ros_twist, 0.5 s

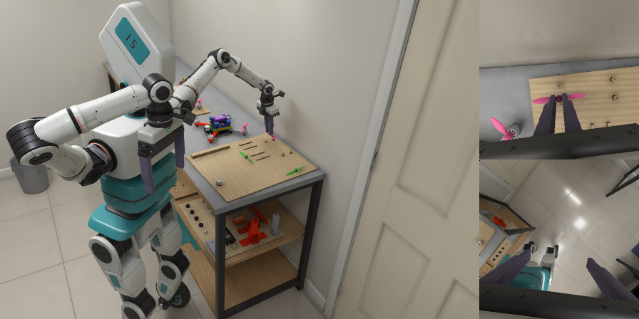R 318 -194 403, 0 0 -100, 0 -100 0, 128. L 241 770 70, 9 15 -98, 88 -48 0, 15. Base. Camera 881 -875 1020, -37 75 -54, 89 46 3

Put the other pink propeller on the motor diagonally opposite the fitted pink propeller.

right_twist: {linear: {x: 0.000, y: 0.000, z: 0.000}, angular: {x: 0.00, y: 0.00, z: 0.00}}
right_gripper: {position: 0.128}
left_twist: {linear: {x: -0.218, y: -0.022, z: 0.050}, angular: {x: 0.00, y: 0.00, z: -0.45}}
left_gripper: {position: 0.000}
cmd_vel: {linear: {x: 0.000, y: 0.000}, angular: {z: 0.000}}
